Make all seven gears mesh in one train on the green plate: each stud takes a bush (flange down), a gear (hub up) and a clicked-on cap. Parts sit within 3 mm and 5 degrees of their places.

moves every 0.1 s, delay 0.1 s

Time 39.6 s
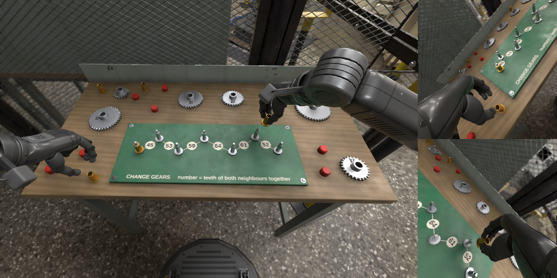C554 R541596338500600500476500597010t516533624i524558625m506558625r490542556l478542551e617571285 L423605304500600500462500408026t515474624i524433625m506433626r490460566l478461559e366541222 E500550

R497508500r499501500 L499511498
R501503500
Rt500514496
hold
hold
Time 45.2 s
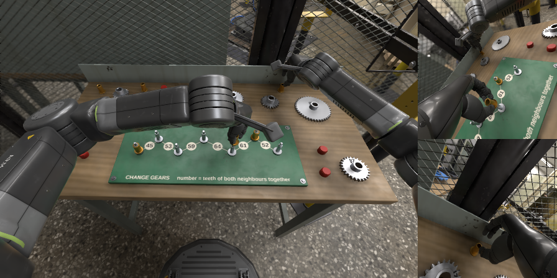C554 R572608397500593536518465592026t515526624i524567625m506568625r490540566l479539560e609578289 L519600324500600500449500414010t515467624i524443625m506442625r490458556l478458551e430573308 E500550

hold
hold
R497498498 L497499499
L497499498
hold
hold
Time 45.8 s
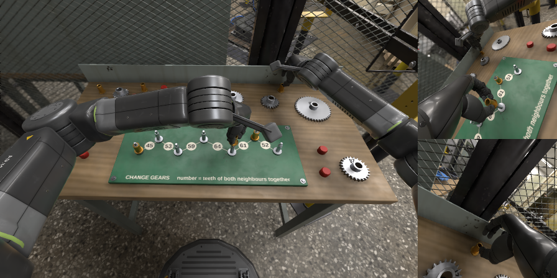C554 R572608397500593536518465592026t515526624i524567625m506568625r490540566l479539560e608578289 L519600324500600500449500414010t515467624i524443625m506442625r490458556l478458551e429573307 E500550

hold
R499502500 L499501499
R499505500 L499504498
R499509500 L499507498
R499511500 L499508499
R499511499 L499508499
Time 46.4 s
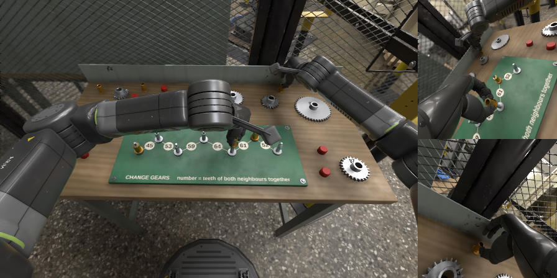C554 R572612397500593536518465592026t515526624i524567625m506568625r490540566l479539560e608580289 L519603323500600500449500414010t515467624i524443625m506442625r490458556l478458551e429575307 E500550

R499510499t500503500i500498500m500498500 L499508499
R499507499t500506500i500495500m500496500 L499509499
R499504499 L499509499
Rt500505500i500495500m500496500 L499508499
R499499499t500505500i500495500m500496500 L499506499
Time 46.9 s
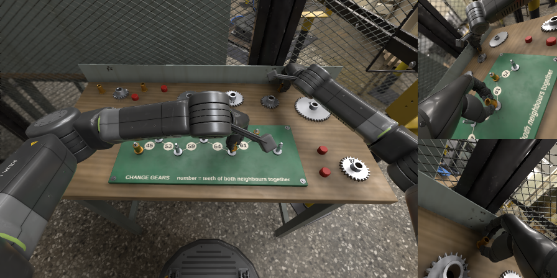C554 R572616397500593536518465592018t515531625i524563625m506564625r490540566l479539560e607582288 L519607323500600500449500414010t515467624i524443625m506442625r490458556l478458551e429577306 E500550

Rt500499500i500495500m500496500
Rt500499500i499500500m500496501
Rt501505498i499498499m500499499l500500499 L499499499
Rt501512497i499496499m500498499r500500498l500500498
Rt502517495i499493498m500496497r500500497l501500497
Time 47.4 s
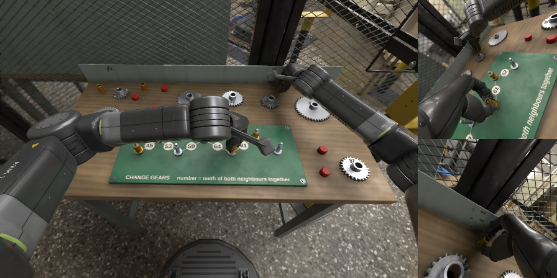C554 R572616397500593536518465592013t515532624i524560626m506561625r490540566l479539560e607582288 L519609323500600500449500414010t515467624i524443625m506442625r490458556l478458551e428578305 E500550

Ri499492497m500495497
R499497499i498491497m500494497r500500497l501501497 L499499499
R499491499t501513496r500500497 L499504499
R499483499l500500498 L499508499t500490497i499505499m500504499
R499475497500499500500r500500497l500500498 L499506499t500497499i500502499m500501499
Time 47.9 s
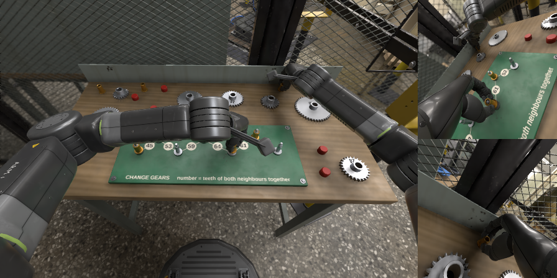C554 R572615397500593536518465592010t515535624i524560625m506560624r490540562l479540556e607582289 L519610323500600500449500414010t515467624i524443625m506442625r490458556l478458551e428579305 E500550

R498471494500497500500 L499502499t500501500i500499500m500499500
R497470490500495500500m500495499r500501497l500501498e511486497 L499499499t500501500
R496472485500494500500e513486495 L499495499t500502500i500498500m500498500
R495478480499494500500e514489491 L499486499t500502500i500498500m500498500
R493482477499493500500r500501498l500501498e515492488 L498478500501500499500t500505500i500493500m500494500r500501501l500501501
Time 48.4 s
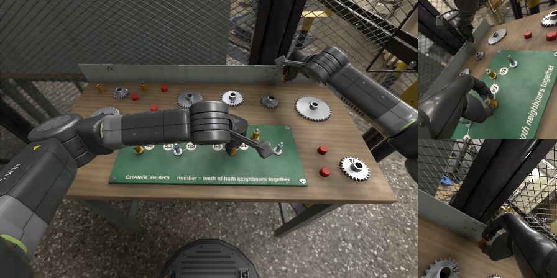C554 R571600392498593536511465593010t514534624i524559625m506560625r490541558l478540553e614574286 L519611323500600500449500414014t515469624i524440625m507439625r490458556l478458551e428579305 E500550

R493487474500493500500e515494487 L492469505502498499500t500504500m500494500r500501504
R492490472500493500500 L484464512503495499500l501502505
R492494471499493500500 L473473523503494499500i500498500r500501507l501501504e479483499
R492496471499493500500r500502499l500501500 L463488531503493499500i500499500e469490493
R491498472499493500500 L459497535504493499500r500501505l501502503
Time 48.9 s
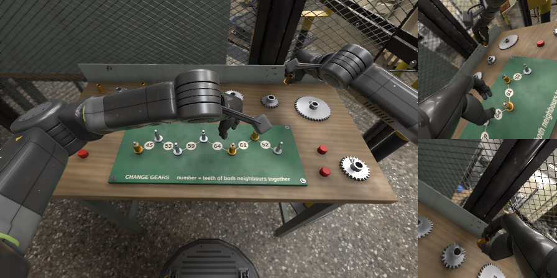C554 R567595378493594534499466594010t514534624i524559625m506560625r490542556l478541551e622572278 L510597332501600504455505411025t515473624i524434625m507433625r490459562l479460555e419571305 E500550

R491499471499493500500 L458499536504493499500l501501503
R492498471499493500500 L459499535504493499500
R493498470500493500500 L459500535504493499500l500500501
R492499471500493500500 L460499535504494499500l500500501
R492499471499493500500 L459499535504494499500
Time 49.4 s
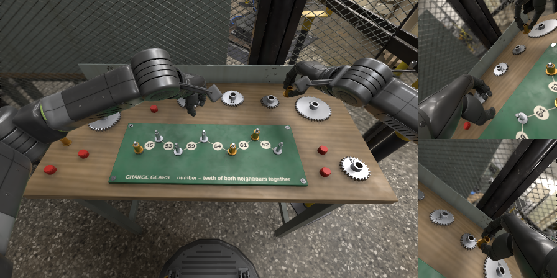C554 R563595362489594533487466593010t514534624i524559625m506560625r490543556l478542551e629569268 L488596352502599511467512406025t515474624i524433625m507433625r490460566l479462558e404571298 E500550

R492499471499493500500 L459499535504493499500e480496488
R492499471499493500500 L459500535504493499500l500499501e484496490
R492498471499493500500 L459499535504493499500e487498491
R492499471499494500500 L460500535504493499500e490499493
R492499470500493500500 L459499535505493499500e492498494
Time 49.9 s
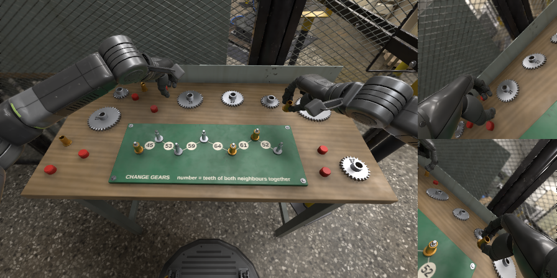C554 R559595348486594530476467591010t514534624i524559625m506560625r490543556l478542551e633566261 L468596370502598518478518404025t515474624i524433625m507433625r490460566l479461559e397570294 E500550

R492499471500493500500 L460499535505493499500
R492499471499493500500 L460500535504493499500
R492500471499493500500 L461505534504494499500
R493502472499493500500 L465515530504494499500
R493505474499493500500 L471524525504493499500
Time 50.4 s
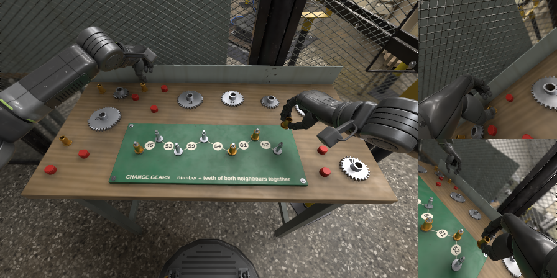C554 R555596331482594527463468587010t514534624i524559625m506560625r490543556l478542551e637560249 L444598391501597525492525404025t515474624i524433625m507433625r490460566l479461560e396571292 E500550

R495509481499495500500 L482524515503495499500
R497512490500497500500 L493520505502498500500
R499508496500498500500 L500511501
R500502498 L501504499
hold
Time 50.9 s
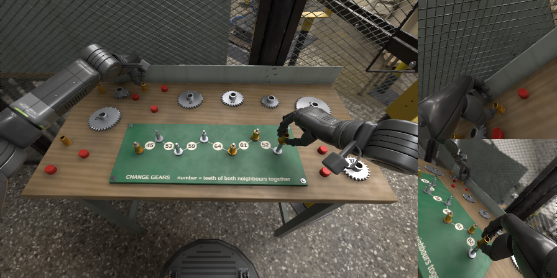C554 R553600324480595525457468585010t514534624i524559625m506560625r490543556l478542551e638559246 L437609397500596529497529404025t515474624i524433625m507433625r490460566l479461560e397575292 E500550

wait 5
L500498499
hold
hold
Ri499493498m499494497
R499500500498500498500 L500502500
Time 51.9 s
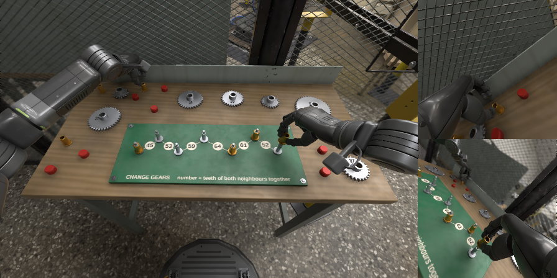C554 R553600324480595525457468585010t514534624i524559626m506560625r490543556l478542551e638559246 L438609397500596529497529404025t515474624i524433625m507433625r490460566l479461560e397575292 E500550

R499502500495500496500 L500507501
R498504500494500496500 L500512501
R498506500 L500514500
R499508499 L499513499t500496500i500504500m500504500e500503499
R500509498t502513496m500496498 L499509499
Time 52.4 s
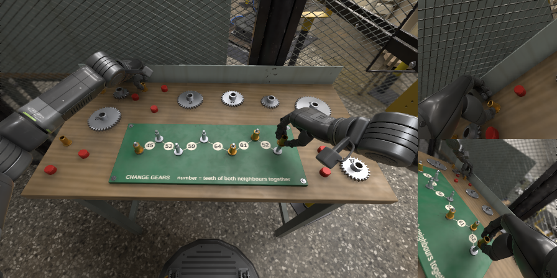C554 R553604324485597519456476586010t515535624i524559626m505559624r490543556l478542551e637562250 L438615398500596529497529404024t515473624i524434625m507434625r490460566l479461560e398577291 E500550

R500508498 L499504499501499500500t500496500m500504500
R500508499 Lt500496500i500504500m500504500
R500509500 Li500504500m500504500
R500507500 Lt500496500m500504500
R499504499 Lt500501500i500504500m499500500
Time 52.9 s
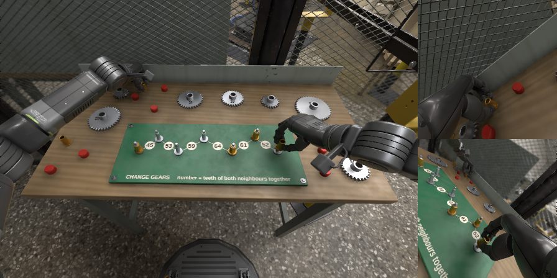C554 R553609324485597519456476586010t515535624i524559626m505559624r490543556l478542551e637563250 L438616398500596529498529404014t515468624i524440625m507439625r490460566l479461560e398577291 E500550

Li500504500m500499500
Lt500498499i499500500m500501499
Lt501491498i499500499m500504499r500500499l500500499
Lt501490498i499502499m500505499r500500497l500500497
R500501499 L500495499t500493499
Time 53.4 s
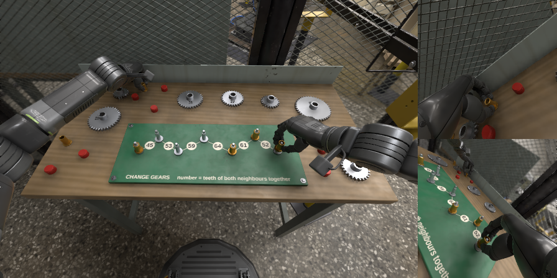C554 R553609324485597519456476586010t515535624i524559626m505559624r490543556l478542551e637563250 L438616398500596529498529404012t515467624i524441625m506439625r490460565l479461559e398577291 E500550

R500506499 L500487499t500493498i499505499m500505498r500500497
R500508499t501507498i499496498m500498499 L501476498500501500500t500491497i499505498m500506497r500500497l501499498
R499505499t500499500i500499500m500499500 L503467495500502500500r500500497l501499498
R499500499i500501500m500501500 L509463488500503500500t500490497i499503499r500500497l501499498
R500497499t500499500i500502500m500502500 L516465481500504500500r500500497l500500498
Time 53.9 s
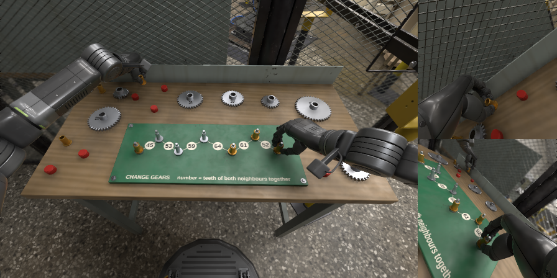C554 R553612324485597519456476586012t515533624i524560626m505560624r490543556l478542551e637564250 L439605397501596529496529404011t515467624i524443624m507441625r490460561l479460555e397574292 E500550

R500491499t500499500i500503500m500503500 L522473475500505500500t500489497m499505498l500500498
R500482499t500498500i500503500m500503500 L526481471500505500500t501487496i499505498r500499498l500500498e493493496
R502473502499501499500t500494500i500506500m500506500r500498504l501498502 L529489468499505500500t501486496m499506497l500499498e494496496
R507465508498504499500m501505501l500499502 L529496467499505500500r499499498e497501497
R514469517497507499500i499504500m501504501r500498507l500499504 L530499467500505500500t500487496m500507497r499499499e499504498
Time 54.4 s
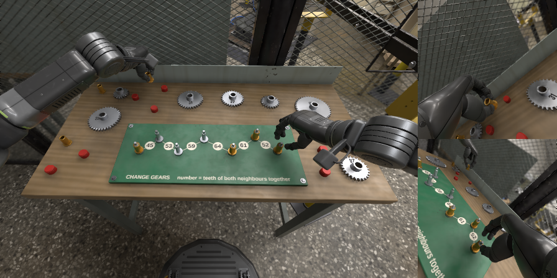C554 R555601326486597518458478588023t514528624i524566626m505566625r490542558l478541552e637561251 L454595380503596529487529405010t515466624i523442625m506441625r490459557l479459552e393571290 E500550

R523482527496508498500t501493500i499506500m501506501r500500504l500499503 L530499468500505500500r499499499l500499499e500504499
R529494533495508498500r500500504l501497504e497499512 L530499468499505499500e502504501
R531498535496508498500l501498503e496499513 L531499467499505499500e504504502
R530498535497508497500r500500502l501500504 L531499467500505500500r500498499e506504503
R531498535496508497500r500500502 L530499466500505500500e508504505
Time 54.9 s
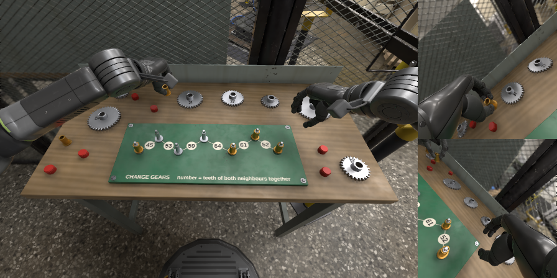C554 R568597341491599512470485594036t515521624i523572626m506572626r490541564l479538557e635560256 L470595364506596529479529407010t515466624i523442625m506440625r490458556l478458551e393572289 E500550

R531499535496508498500 L530500467499505500500e509504506
R530499535496508498500r500499501 L530499467499505500500
R530500535497508497500 L530498467500505500500
R530503534497509497500 L530500467500505500500
R528510531497509497500 L528501468500505500500
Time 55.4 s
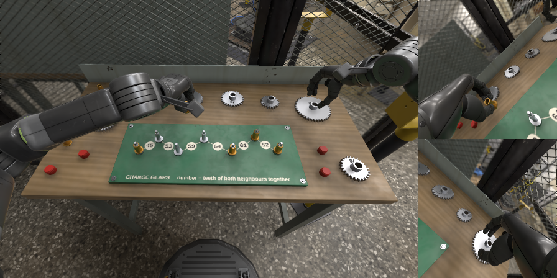C554 R587598363497600504486495599036t515521624i523572626m506572626r490540566l479539560e630563269 L488595345509596528470529409010t515466624i523442625m506440625r490457556l478458551e401576294 E500550

R524521528497508497500 L527503469500505500500
R517525520497506498500 L520507476500504500500
R509524510498504498500 L511512486500503500500
R502516503 L504510493e501503500
R499507500501501499500 L500504497499501500500
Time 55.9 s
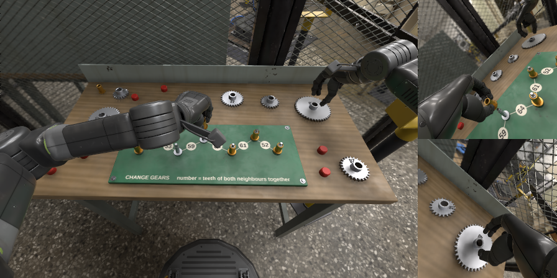C554 R595609372500600499495501600036t515521624i523572626m506572626r490540566l479539560e625567275 L498599335510596527464529411010t515466624i523442625m506440625r490457556l478458551e406580296 E500550

hold
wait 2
R499498499
hold
R499497499 Lt499487496i500504499
L498499499
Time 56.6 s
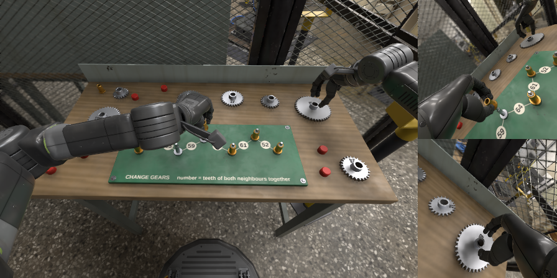C554 R595610372500600500495500600036t515521624i523572626m506572626r490540566l479539560e625568275 L498600335510596527464529411010t515466624i523442625m506440625r490457556l478458551e406580296 E500550

hold
hold
hold
R499503499 L500502500495500501500
R498508499 L501504500490500503500
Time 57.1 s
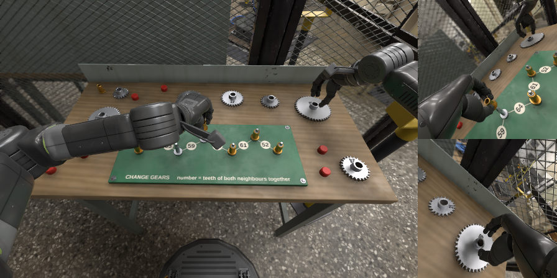C554 R595610372500600500495500600036t515521624i523572626m506572626r490540566l479539560e625568275 L498600335510597524463526411010t514466624i524443625m506440625r490457556l478458551e407580296 E500550

R498512499 L501506500493500502500
R499512499t500503500i500496500m500497500 L500507499
R499509498t500505500i500494500m500494500 L498509498
R498505499t500505500i500494500 L498508498500500500500
Rt500505500i500494500m500494500 L499508499
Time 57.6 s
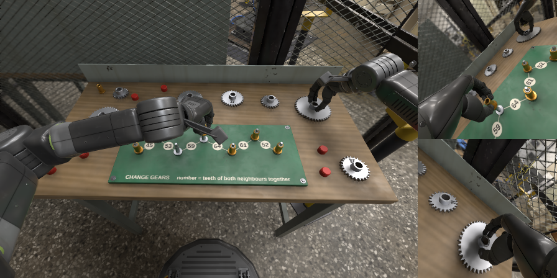C554 R594616372500600500495500600027t515525624i524567626m506567626r490540566l479539560e625570274 L498605334508598517463519409010t514466624i524443625m506440625r490457556l478458551e407581296 E500550

Rt500504500i500494500m500494500 L500509500
R500499499t499504500i500496500m500494500 L500508499
Rt500503499i500497499m500498499 L499506499
Rt500509497i499496498m500496497r500500498l500500498
Rt501514496i499493498m499494497r500500497 L499500499
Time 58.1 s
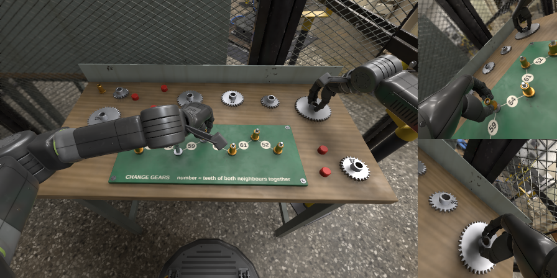C554 R595616372500600500495500600022t515527624i524564626m507565626r490540565l479539559e625570274 L498609335508598517463519409010t514466624i524443625m506440625r490457556l478458551e407583295 E500550

Rt501514496i499493498m499493497l501500497
Ri499492498r500500497 Lt502487496i499503499
Rt501517495i498490497m500491496r500500497l501500498 L499500499t502483494i499504498m500509496
Rt503528490i497485495m500486494l500500498 L499504499t504473488i498510496m499514493r500501501l500501501
Rt504534486i497482493m499483492r500500497l500500498 L499507499t503475490m499513494r500500501
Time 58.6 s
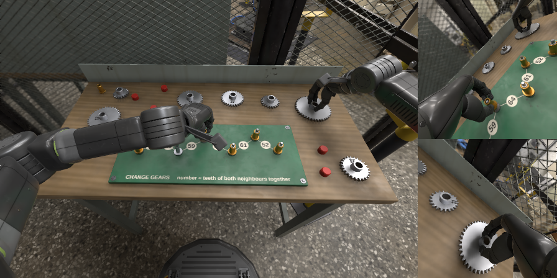C554 R594616372500600500495500600020t515529624i524564626m506564625r491540561l479540556e625570274 L498609335508598517463519409009t514466624i524443624m506440625r490457556l478458551e407583295 E500550

R500497499500500500500t504534485i497481493m499482492l500500498 L499506499t501492497i499503499m500504498r500499500l501500500
R500495499r499501497l500501498 L500503500t499502500i500499500m501499500r500499499l500499499
R500488499l500501498 L500499500t499503500i500498500m501498500
R499479499l500501498 L499494499t500502500i500497500m500498500
R495467498501499500500 L499486498t500502500i500497500m500497500
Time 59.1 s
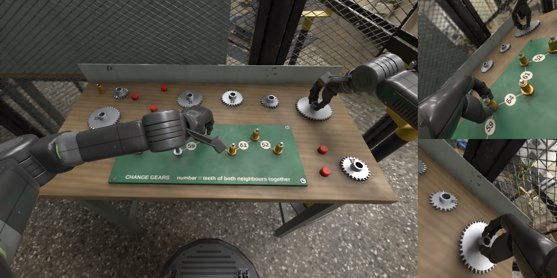C554 R595615371500600499495501600018t516530624i524563625m506564625r490541558l479541553e625570274 L498611334508598517463519409013t514469624i524442624m506439625r490457556l478458551e407584294 E500550

R491458495501498500500t503533485m500481491r500501499l500501499 L497478499t500505500i500493500m500495500r500501501l500500501
R484459491500497500500e502486502 L490469503499498500500t501506500i500493500r500500503l501503503e497481508
R479466487500496500500e502488501 L481466509499496500500t501504500i500494501r500501505l501502503e492477505
R473475484500495500500r500501499l500500499e502493500 L468475518499495500500t501501500m500498500r500504505l501502505e482482495
R470482482500496500500e501496499 L458490524499495500500r500502506e474489486
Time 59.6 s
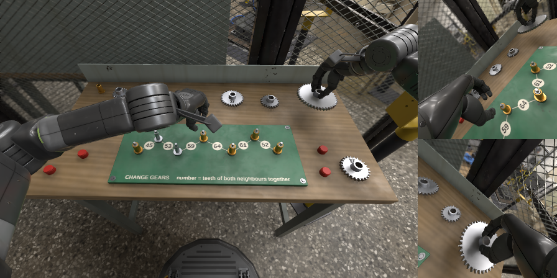C554 R587598367500600500490500600018t516530624i524563625m507565626r490542557l478542551e626564274 L492598338507598517466518408026t515474624i524433625m506434625r490458559l478460554e405577296 E500550

R468489480500496500500e501499500 L454498526499495500500r500500503l500500502e472492482
R468492479500496500500 L454499526499495500500r500499503l500500502
R468494479500495500500 L454499526499495500500r500500502
R468496479500495500500 L455499525499495500500
R468497479500496500500 L455499526499495501500r500501501l500500502
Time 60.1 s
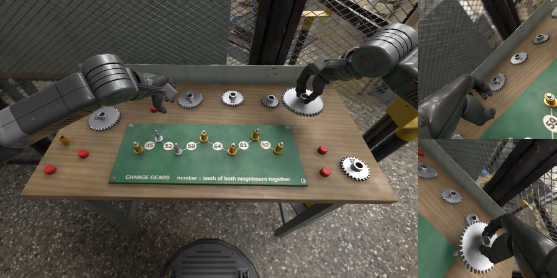C554 R569595355500600501481499598018t516530624i524563625m507565626r490542556l478541551e626564274 L465597354505599515476515404026t515474624i524433625m506432625r490459565l478460558e389572285 E500550

R468497480500496500500 L455499526499495501500
R467496480500495500500 L454498527499495500500
R467496479499495500500 L454499526499495500500l501501501e490493491
R467496478500496500500 L453499526500495500500e493493494
R468496479500496500500 L454499526500495500500e495494496
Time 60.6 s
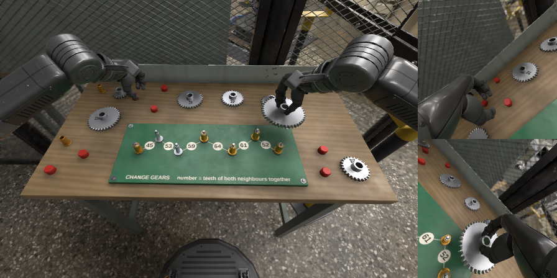C554 R552595344500600500473500596018t516530624i524563625m507565626r490542556l478541551e623566279 L440597369503599512485513402026t515474624i524433625m506432625r490460566l479461560e384568280 E500550

R469496479500496500500 L456499526499495500500
R468496479500496500500e488501515 L455498527499494501500
R468496479500495500500e487500516 L456498526500495501500
R469496480500495500500e485502517 L456499525500495500500
R469496479500496500500e482503518 L455501526499495500500
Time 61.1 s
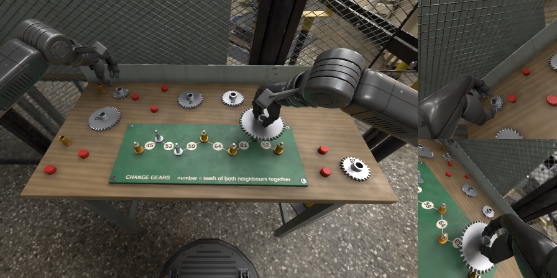C554 R535595333500600501465499594018t516530624i524562625m507565626r490542556l478541551e616567286 L416597383502599510495511401026t515474624i524433625m506432625r490460566l479461560e385566282 E500550

R468497479499496500500e480503519 L456504526499495501500
R469500480500496500500e479504518 L462514523500495501500
R472503481500496500500e479506516 L468524519500495501500
R481507486500496500500e487507509 L481526511500496501500
R491509492e494507502 L492521504
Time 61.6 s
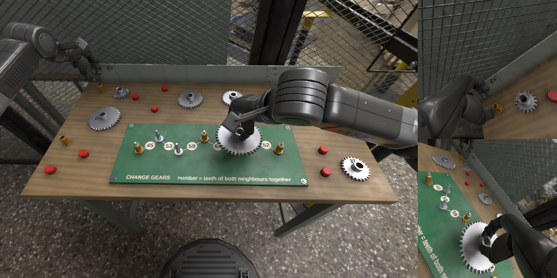C554 R520598324501600500458500591018t516530624i524562625m507565626r490542556l478541551e606570294 L397606395501600509503509400026t515474624i524433625m506432625r490460566l479461560e392567288 E500550

R498506496e498504500 L500510499
Re500501500 L502502498
Rt502533486m498480490r500501500
hold
hold
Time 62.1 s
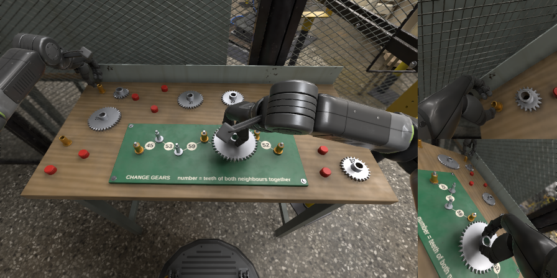C554 R519600323501600500458500591018t516530624i524562625m506564626r490543556l478541551e606572294 L396610395500600509503509400026t515474624i524433625m506432625r490460566l479461560e392568288 E500550

L501498499
R502497499 L502497499
R503497499 L503497499
hold
hold
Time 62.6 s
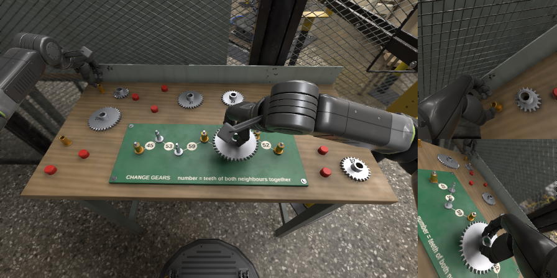C554 R519600323501600500458500591018t516530624i524562625m505564626r490543556l478541551e606572294 L397610395500600509503509400026t515474624i524433625m506432625r490460566l479461560e392568288 E500550

hold
R499498498 L500503498
R498501498501500500500 L501507498
R498504498 L501510498
R500505498 L501510499t500498500i500503500m500502500
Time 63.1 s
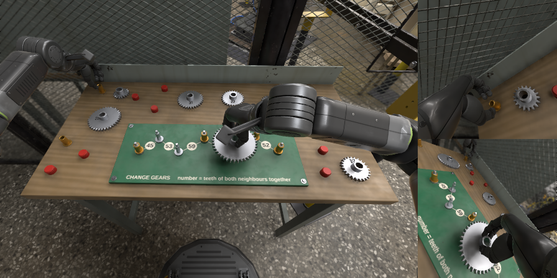C554 R519602323501600501458499591018t516530624i524562625m505564626r490543556l478541551e606573294 L397613395500600509503509400026t515474624i524433625m506432625r490460566l479461560e392569288 E500550

R501506499 L500509498t500496500i500505500m500504500
R501507499 L501506498
R501507499 Lt500497500i500505500m500504500
R501506499 Lt500497500i500504500m500504500
R501504499 Lm500504500
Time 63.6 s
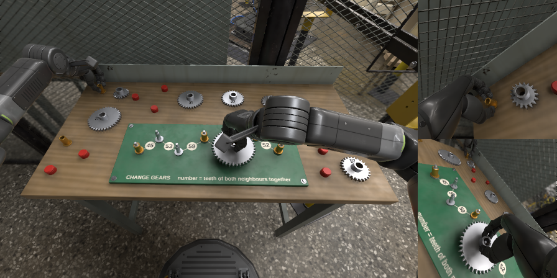C554 R519607323501600501458499591018t516530624i524562625m505564626r490543556l478541551e606576292 L397616395500600509503509400017t515470624i524439625m506437625r490460566l479461560e392571288 E500550

R501503499 Lt500497500m500503500
Lt500497500
Lt501489497i498506498m500505498r500499499l500499499
Lt502478492i497512496m499510495r500500497l500500497
Lt502481493i498510496l501500497
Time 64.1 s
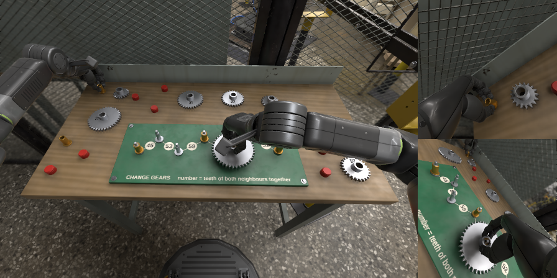C554 R519609323501600501458499591018t516530624i524562625m505564626r490543556l478541551e607577292 L397616395500600509503509400011t515466624i524441625m506440625r490460565l479461559e392571288 E500550

R500497499t501530487i497485494m500483491 L500497499t501484495i499510497m500509497r500500497l501500497
R500499499t500525490i498487495m500485493 L500490499t500487496i499508498m500507498r500500497l501499497
R501504499t500518494i499491497m500489495 L502482498t500489496i499507498r500500497
R501504499t500506498i500497499m500496498 L504471496t500489496i499506498m500506497r500500497l500500498
Rt501500500i500501500m500501500 L508463492500501500500t500490497i499505498r500500497l500500498
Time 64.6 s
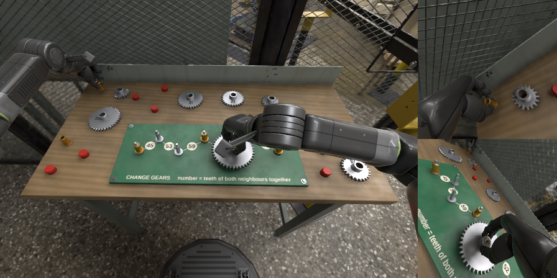C554 R519611323500600501458499591019t514529624i524562625m505564626r490543556l478541551e607578291 L397610394500600509503509400009t515466624i524443625m505441625r491460560l479460555e391568288 E500550

Rt501500500i500502500 L515462486500502500500l500500498
R501497498t501499500i500502500m500502500 L522468479499503500500m500505498r500499498l500499498
R501489498t501499500i499502500m500502500 L529477474499503500500t500488496
R502480500t500495500i499506500m500505500r500499501l500499501 L533486470500503500500t501487495i498505498m500506497l500499499e486495486
R507471509500501500500t500494500i500508500m500507499r500500503e503481506 L534493468500503500500t501487496r499499499l500499499
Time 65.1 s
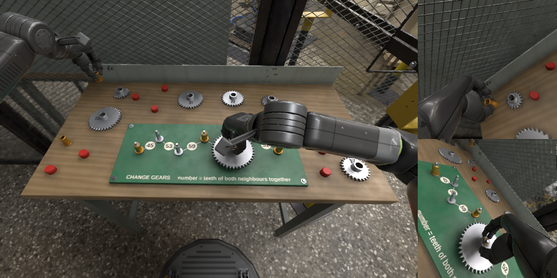C554 R519608323500600501458499591024t515527624i524565625m505568626r490543556l478541551e606577292 L408596385500600509499509400009t515466624i524443625m506441625r491459557l479459552e386565283 E500550

R514468518500502500500m501504499r500498506l500499504 L534496468499503500500
R522479528500503500500i500503500r500499504l501499504 L535499468499503500500i499506498r499499499l500499499
R528492536500503500500r500498506l501499506 L535500468499503500500
R530498539500503500500r500499505 L535499469499503500500
R530499540500503500500r500499503l501499504 L535498468499503500500t500488496r500498499
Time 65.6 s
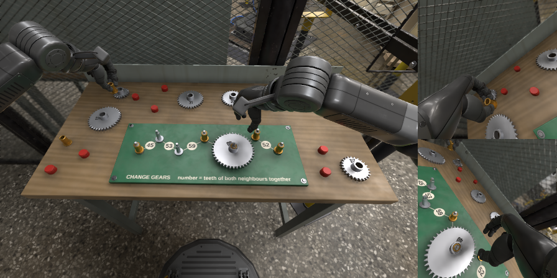C554 R530598340501600501462500593036t515521624i524572625m506573625r490540564l478539557e612569291 L428595367500600509493509401009t515466624i524443625m506441625r490458556l478458551e380565276 E500550

R530499540500504501500r500500502l500500502 L535499467499504499500
R529499540 L534499468
R529499540500503500500 L535499468500503500500
R529499539500504500500e499494503 L535499468500503500500
R529501538501503500500 L534499469499503500500
